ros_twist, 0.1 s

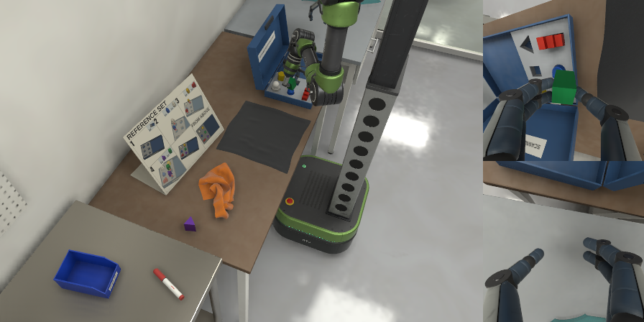R 290 -571 142, 20 14 -97, 95 23 23, 60, tips 0 -39 145, 12 38 146, -12 38 146. L 268 -44 142, 6 -30 -95, 24 93 -27, 26, tips 0 22 145, 12 -21 146, -12 -21 146. Base. Camera -87 1353 1363, 25 -57 -78, -92 -39 -1

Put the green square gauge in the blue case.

right_twist: {linear: {x: 0.000, y: 0.000, z: 0.000}, angular: {x: 0.00, y: 0.00, z: 0.00}}
right_gripper: {position: 0.060}
right_thumb: {thumb_x: 0.000, thumb_y: 0.000, thumb_z: 0.000}
right_index: {index_x: 0.000, index_y: 0.000, index_z: 0.000}
right_middle: {middle_x: 0.000, middle_y: 0.000, middle_z: 0.000}
left_twist: {linear: {x: -0.006, y: -0.102, z: 0.001}, angular: {x: 0.09, y: -0.20, z: -1.04}}
left_gripper: {position: 0.011}
left_thumb: {thumb_x: 0.000, thumb_y: 0.000, thumb_z: 0.000}
left_index: {index_x: 0.000, index_y: 0.000, index_z: 0.000}
left_middle: {middle_x: 0.000, middle_y: 0.000, middle_z: 0.000}
cmd_vel: {linear: {x: 0.000, y: 0.000}, angular: {z: 0.00}}
